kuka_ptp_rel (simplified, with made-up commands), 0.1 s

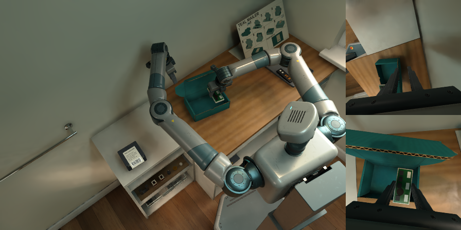R joints 96 20 -98 102 -103 83 -91, 648 -37 121, 30 -4 -95, -11 -99 1, 55. L joints 99 21 -86 51 -77 95 -58, 780 169 240, -1 -21 -98, 100 0 -1, 30. Torso joints 690. Base. Camera -189 553 1455, 52 -18 -84, -45 -89 -9

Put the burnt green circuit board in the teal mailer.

R: PTP_REL {A1 -0.75, A2 -3.40, A3 -0.03, A4 -3.89, A5 -0.16, A6 -0.50, A7 -1.23}
R: GRIP(45.1)
